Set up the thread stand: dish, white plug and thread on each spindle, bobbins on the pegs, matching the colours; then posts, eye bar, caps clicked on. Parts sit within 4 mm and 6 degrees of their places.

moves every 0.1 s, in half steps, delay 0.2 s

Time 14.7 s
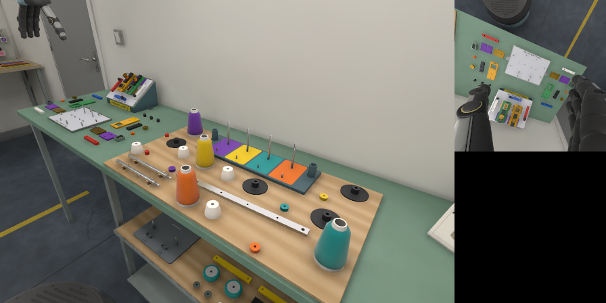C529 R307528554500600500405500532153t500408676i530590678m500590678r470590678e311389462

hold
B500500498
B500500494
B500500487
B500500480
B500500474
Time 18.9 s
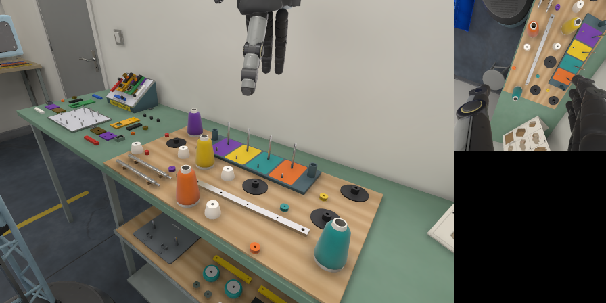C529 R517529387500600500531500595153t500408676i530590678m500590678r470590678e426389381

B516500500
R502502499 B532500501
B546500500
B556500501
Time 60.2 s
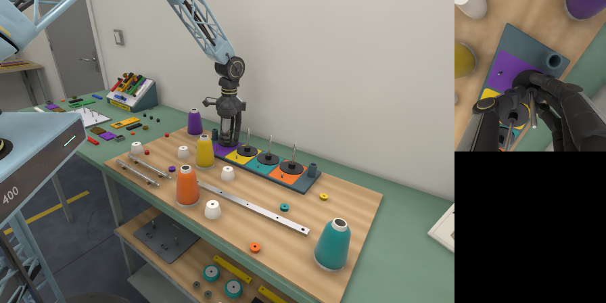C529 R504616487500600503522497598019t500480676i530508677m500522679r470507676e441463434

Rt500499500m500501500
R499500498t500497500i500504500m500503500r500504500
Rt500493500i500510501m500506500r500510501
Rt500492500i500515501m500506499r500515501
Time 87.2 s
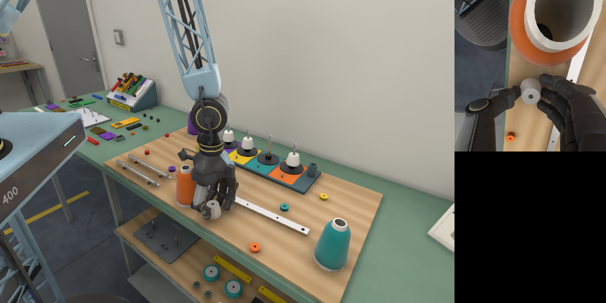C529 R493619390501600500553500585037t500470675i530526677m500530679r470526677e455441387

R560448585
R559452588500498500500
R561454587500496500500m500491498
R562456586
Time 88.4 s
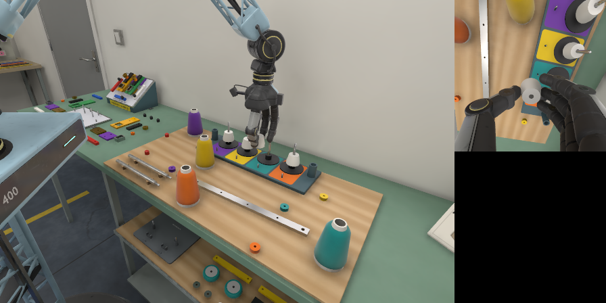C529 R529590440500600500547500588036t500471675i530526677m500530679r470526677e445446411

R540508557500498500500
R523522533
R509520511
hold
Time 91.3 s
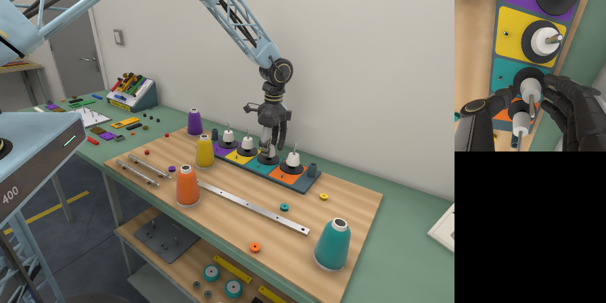C529 R541611458503600502545497589049t500463675i530534678m500536678r470535678e458467422

R505416474500502500500r500507500
R508408453500504500500r500505500
R515418429498508501500
R517436414498510501500e489458460
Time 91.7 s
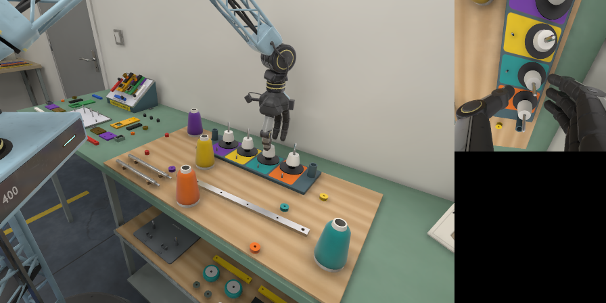C529 R542599455503600502545496589064t500456675i530542678m500543678r470542678e455461419

R520456403499512503500e496468460
R520470396499512503500
R522484390498512501500
R523492389498512501500
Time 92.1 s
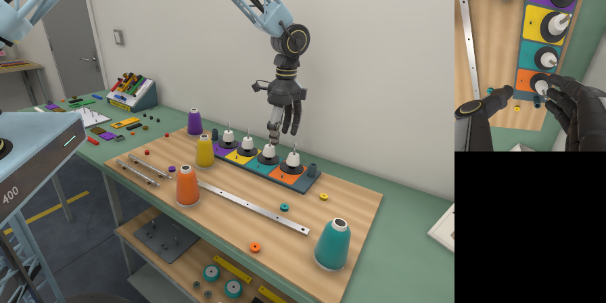C529 R545587437503600502552497585066t500455675i530543678m500543678r470544678e453451410

R523496389498512501500
R523496389498512501500
R522494390498512501500e516494462
R522496390498512501500e517496463
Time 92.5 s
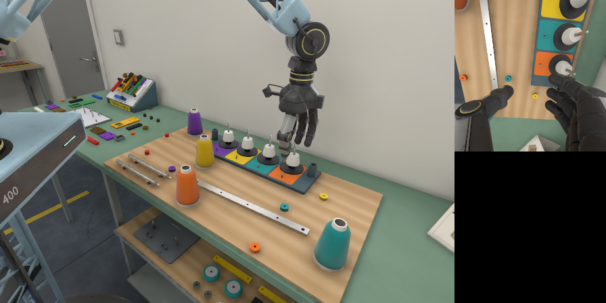C529 R550585414502600501559498581066t500454675i530543678m500543678r470544678e456448400

R522498390498512501500e520498460
R522498388498514501500e522500456
R522496388500514500500e522502456
R522498390500512500500e523504458
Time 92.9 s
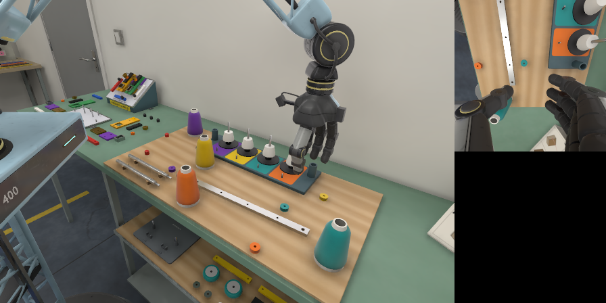C529 R554584391502600500566499575066t500454675i530543678m500543678r470544678e459447391

R522502390498512501500e526508458
R522506390498512501500e529512459
R522514395498512501500
R519522406500510500500
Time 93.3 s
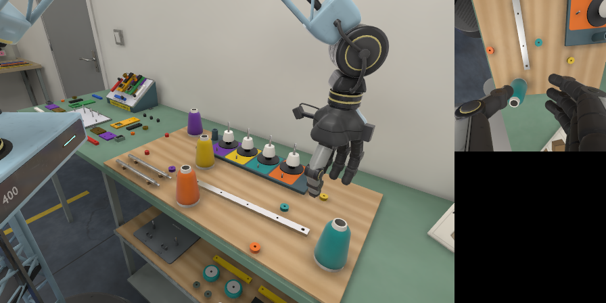C529 R558584368501600500572500569066t500454675i530543678m500543678r470544678e464447382

R513532438500506500500
R506534468500504500500
R501524490
hold
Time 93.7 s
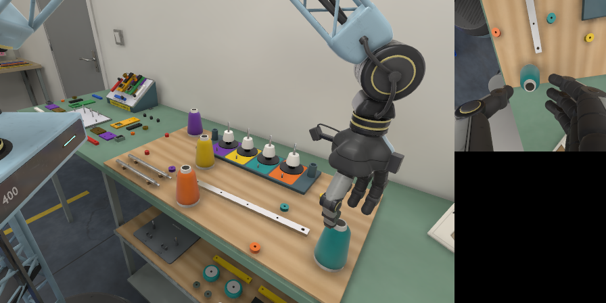C529 R562589352500600500576500565066t500454675i530543678m500543678r470544678e470451374

hold
hold
hold
hold
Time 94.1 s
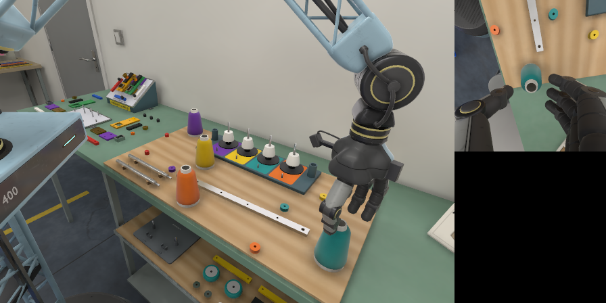C529 R562591351500600500577500564066t500454675i530543678m500543678r470544678e472453373

R500516500
R501534502t500501500i500499500m500498500r500499500
R501548502t500505500i500495500m500495500r500495500
R501548502500498500500t500508500i500492500m500492500r500492500
R498540501t500511500i500489500m500490500r500489500
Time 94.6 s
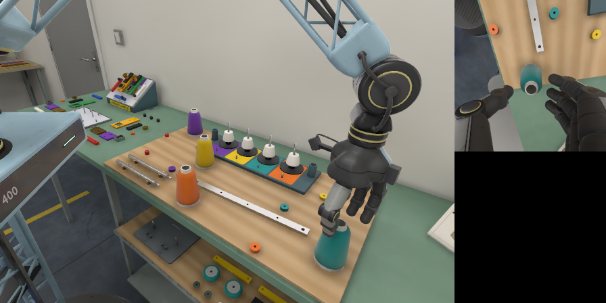C529 R562595351500600500577500564066t500454675i530543678m500543678r470544678e473454373

R500530500t500511500i500488500m500489500r500489500
R499516498t500507500i500489500m500501500r500489500
Rt500501500i500502500m500498500r500502500
Rt500504499i500504500m500495499r500503500
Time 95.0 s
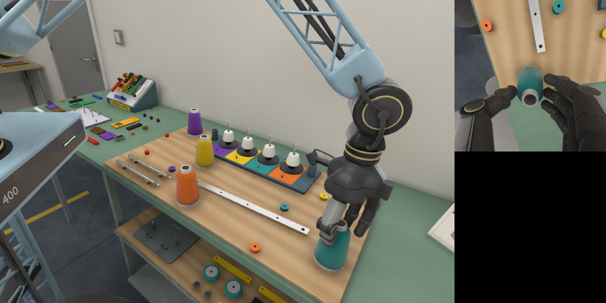C529 R562602352500600500576500565050t500463676i530532678m500536678r470533678e477458373

Rt500506498i500503499m500491498r500503499
hold
Rt500508499i500497500m500490499r500497500
Ri500498500
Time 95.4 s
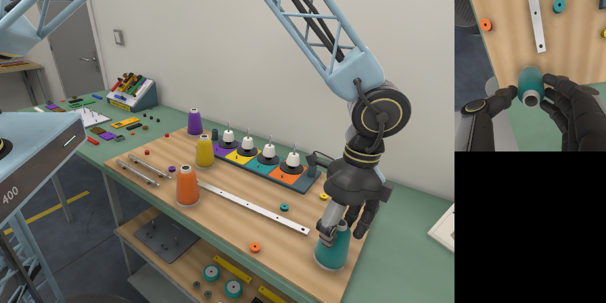C529 R562603351500600500576500565051t500464675i530532678m500538678r470532678e477459373

Rr500498500
hold
hold
R495486519498498501500e489492521
R490466541498496501500e477480531
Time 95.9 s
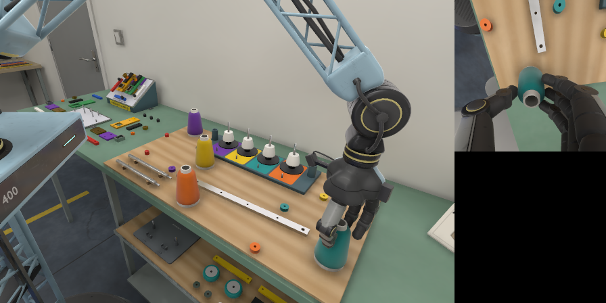C529 R562603351501600500576500565050t500464676i530530677m500538678r470529677e477458372

R486454572500492500500t500508498i500498500m500488498r500499500e465470538
R482450589500490500500e460470541
R481456599500490500500e458472547
R479460602500490500500
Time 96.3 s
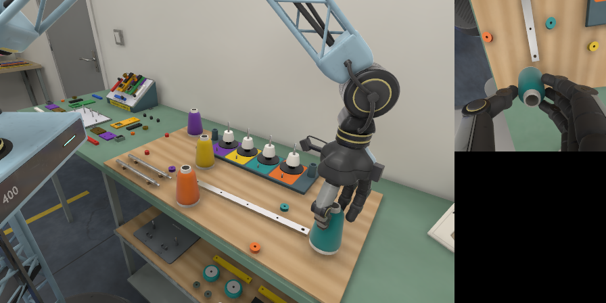C529 R560597362500600500574500568050t500465676i530529677m500538679r470529677e473455377

R477464604500488500500
R479464602500488500500
R480466604501488502500
R480466604501490502500
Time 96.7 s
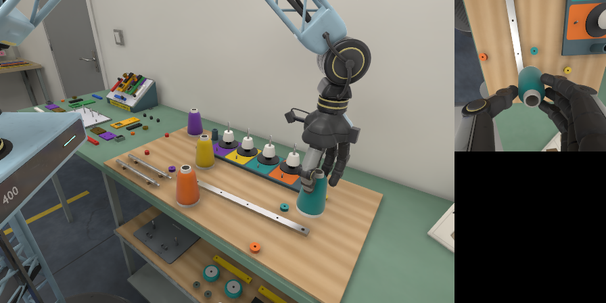C529 R556589382501600499568500573050t500465676i530528677m500538679r470529677e465450386

R479466602500490500500e467490542
R479466602500488500500e467492542
R479466602500488500500e469494538
R480466601500488500500e472494534
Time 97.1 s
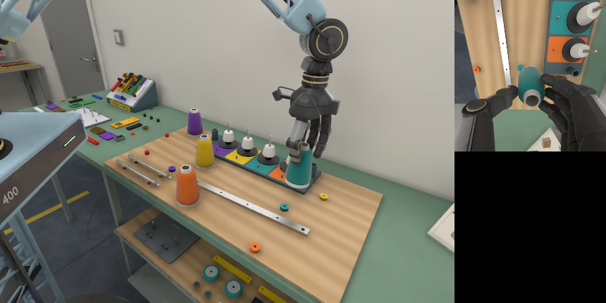C529 R552582404501600499562500578050t500465676i530528677m500538679r470529677e458447394

R479466602503488501500e473496533
R477466604503488501500
R479470602500490500500
R479470602500490500500
